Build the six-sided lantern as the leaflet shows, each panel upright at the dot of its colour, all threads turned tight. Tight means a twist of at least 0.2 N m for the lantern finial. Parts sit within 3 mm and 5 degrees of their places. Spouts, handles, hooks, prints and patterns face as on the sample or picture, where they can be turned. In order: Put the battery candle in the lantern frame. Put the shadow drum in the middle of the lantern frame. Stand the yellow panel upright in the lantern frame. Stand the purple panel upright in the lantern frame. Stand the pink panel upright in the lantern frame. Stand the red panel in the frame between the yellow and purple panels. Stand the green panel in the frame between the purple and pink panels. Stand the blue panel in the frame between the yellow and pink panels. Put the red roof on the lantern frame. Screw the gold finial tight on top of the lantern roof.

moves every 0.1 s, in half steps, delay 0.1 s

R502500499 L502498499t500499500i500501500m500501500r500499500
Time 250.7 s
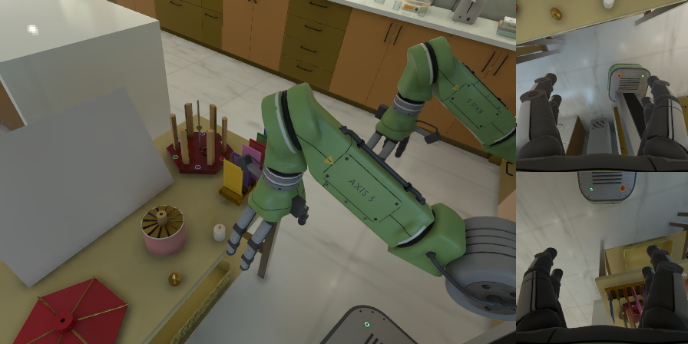C544 R588610386500600500426500433126t518426647i518574647m482574647r482426647e654575360 L516610328500600500574500567126t518574647i518426647m482426647r482574647e581573295

R510500511 L500500502t500494500i500506500m500506500r500494500
R523502530 L497504505t500488500i500512500m500512500r500488500
R539504551 L496508509500502498500t500489500i500512500m500512500r500488500
R549506568 L493510513t500491500i500511500m500511500r500489500
R557506580 L490512514502502499500t500494500i500511500m500511500r500489500
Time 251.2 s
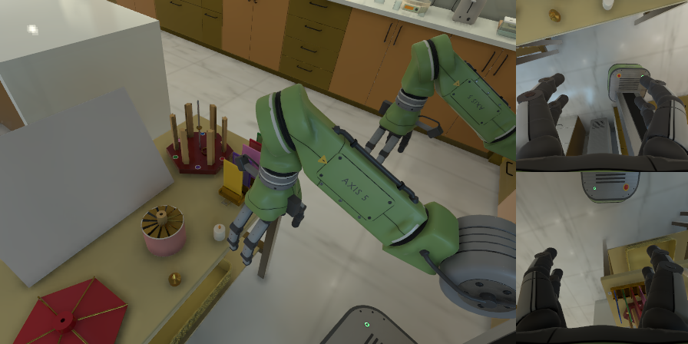C544 R593610395500600500426500433126t518426647i518574647m482574647r482426647e656575360 L515611329501600500574499567107t518562647i518439647m482439647r482561647e580573296

R558506582 L487514518502504499500t500495500i500511500m500511500r500489500
R559508580 L485516519502504499500t500495500i500511500m500511500r500489500
R557508580 L485518521502504499500t500493500i500511500m500511500r500489500
R557506580 L482518522503504497500t500492500i500511500m500511500r500489500
R557506578 L482518522503504497500t500491500i500512500m500512500r500488500e476498513
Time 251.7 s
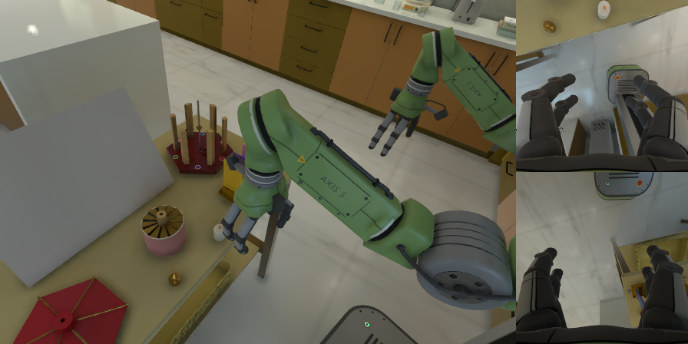C544 R609613417500600499426499433126t518426647i518574647m482574647r482426647e659575363 L511616335504600502577496564081t518552647i518455647m482455647r482545647e575575299

R547506567 L484520523502504499500t500491500i500512500m500512500r500488500e481494512
R537504550 L484520523502504499500t500491500i500510500m500510500r500490500e480498514
R522502528 L482520522503502497500t500492500i500505500m500505500r500495500
R510500509 L483520520503502497500t500489500i500504500m500504500r500496500
L482520522502504499500t500496499i500507498m500507498r500493498
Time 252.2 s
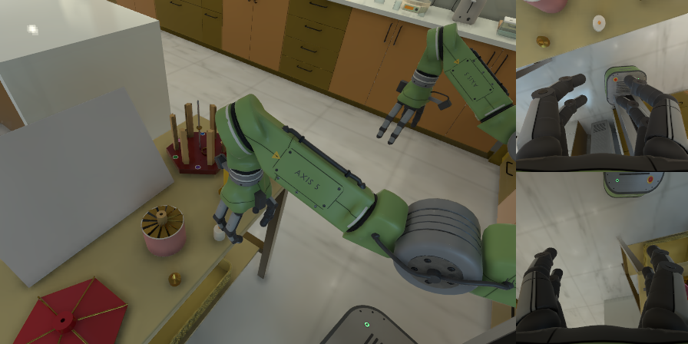C544 R619614431500600500426500433126t518426647i518574647m482574647r482426647e658575369 L506622342508600503578492562054t518538647i518469647m482469647r482531647e568575303

L482520522502504499500t500485497i500525493m500525493r500475493
R500498498 L482520522502504499500t500496500i500499500m500499500r500501500
L482520522503504497500t500490499i500507499m500507499r500493499
L484520523503504497500t500503501i500488503m500488503r500513503
L482520522502504499500
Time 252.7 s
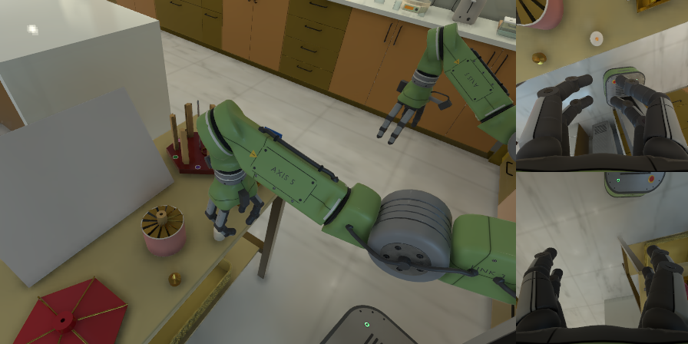C544 R619614431500600500426500433126t518426647i518574647m482574647r482426647e658575369 L500628348511599505580488558030t518525646i518479645m482479645r482521645e561576307

L483520520502504499500
L485520521503504497500
L485520521503504497500i500498500m500498500r500501500
L485520521502504499500
L486520517502502499500
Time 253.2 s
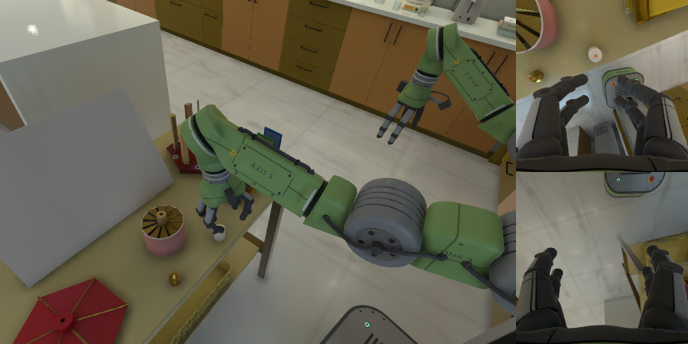C544 R619614431500600500426500433126t518426647i518574647m482574647r482426647e658575369 L495634355515599506582484555042t518529646i518471647m482471647r482529647e554575312

L488518516502502499500
L491514512502504499500
L494514509
L494512507
L499510504500502500500
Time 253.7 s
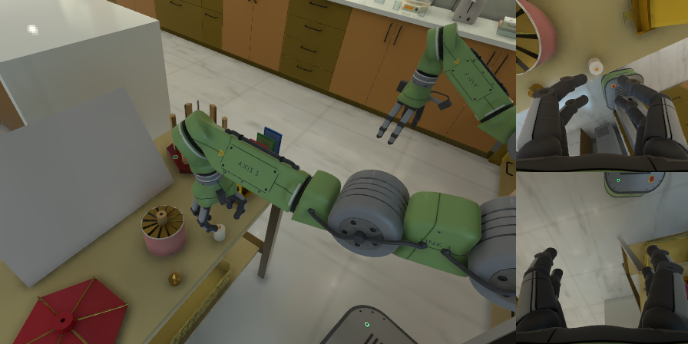C544 R619614431500600500426500433126t518426647i518574647m482574647r482426647e658575369 L492639358517598507583482553043t518529646i518471647m482471647r482529647e549575315

L500504502
hold
hold
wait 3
R502498499 L504498499
hold
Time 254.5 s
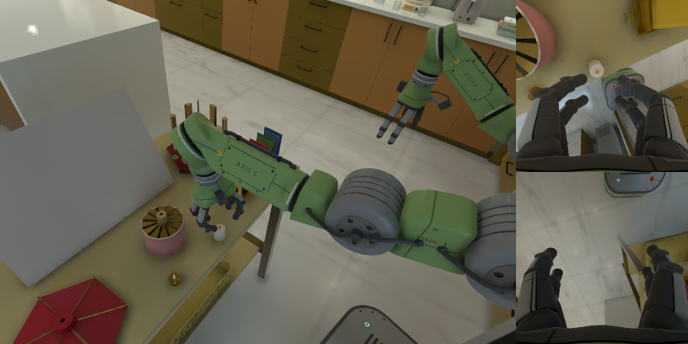C544 R619614431500600500426500433126t518426647i518574647m482574647r482426647e658575369 L492640359517598507584482552043t518529646i518471647m482471647r482529647e548575316

hold
L503500497
L506518493
L507540489500498498500
L506556491
Re500498502 L503560497t500498500i500503500m500503500r500497500e498526500
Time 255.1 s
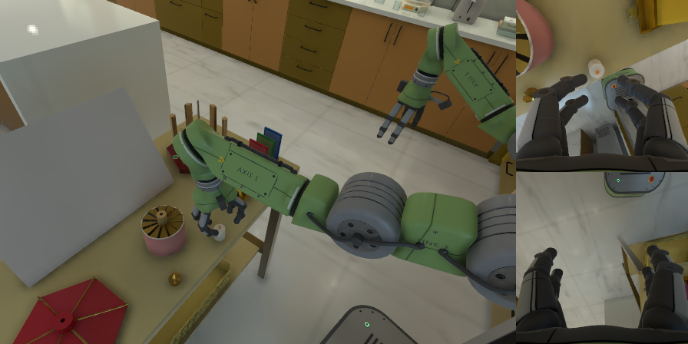C544 R619614431500600500426500433126t518426647i518574647m482574647r482426647e658575369 L493645358518598507583481552043t518529646i518471647m482471647r482529647e548577315

L500550498t500496500i500505500m500505500r500495500
L502536499t500496500r500495500
L502518499t500496500i500505500m500505500r500495500
Lt500496500i500505500m500505500r500495500
Lt500496500
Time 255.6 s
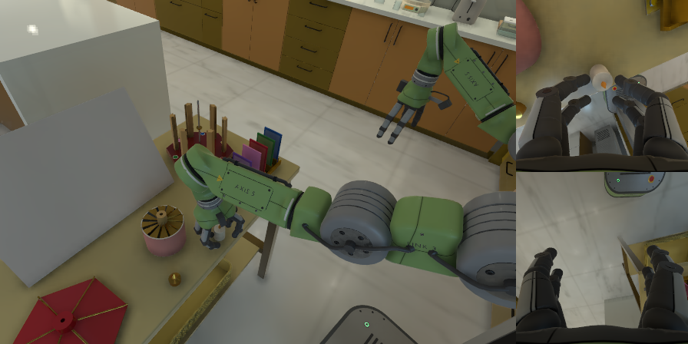C544 R619614431500600500426500433126t518426647i518574647m482574647r482426647e658574369 L493657358519598507583481553034t518525646i518475647m482475647r482524647e547581315

Lt500496499i500506498m500506498r500494498
Lt500488496i500518494m500517494r500482494
Lt500481492i500529487m500527488r500473488
L500494500t500483493i500526489m500520491r500480491
L502480499t500484495i500523491m500508497r500492497
